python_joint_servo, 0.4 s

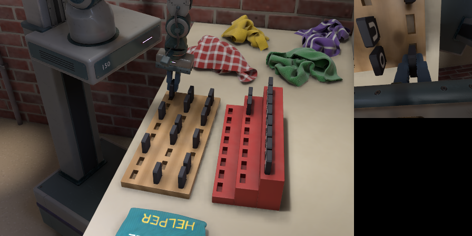R joints -15 39 1 143 -17 4 -78, 321 69 62, -10 -4 -99, -93 -35 11, 11. Torso joints 574. Base. Camera 1021 -840 821, -48 63 -61, 81 59 -3
arm.servo_j([-0.254, 0.683, 0.013, 2.498, -0.300, 0.069, -1.368])
arm.gripper.move(0.011)
torso.move(0.574)
base.move(0.000, 0.000, 0.000)

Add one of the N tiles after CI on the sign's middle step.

arm.servo_j([-0.072, 0.475, 0.174, 2.416, -0.274, 0.356, -1.456])
arm.gripper.move(0.000)
